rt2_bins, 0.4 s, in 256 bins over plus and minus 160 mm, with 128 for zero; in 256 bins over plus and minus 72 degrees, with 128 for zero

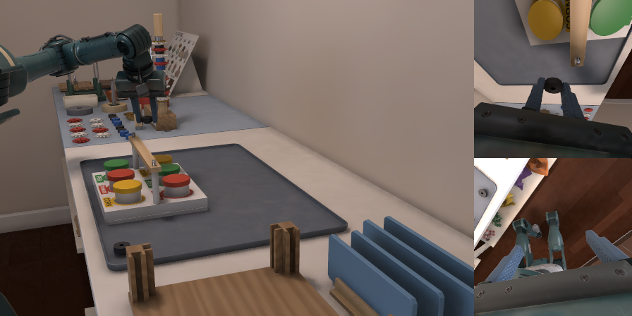R 269 -175 296, -1 0 -100, 0 -100 0, 110. L 278 502 156, -10 40 -91, -97 -25 -1, 29. Base. Camera 860 -733 448, -26 92 -29, 96 27 -2

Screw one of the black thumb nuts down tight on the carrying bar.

0 128 128 128 128 128 128 0 116 100 132 128 128 129 206 128 128 128
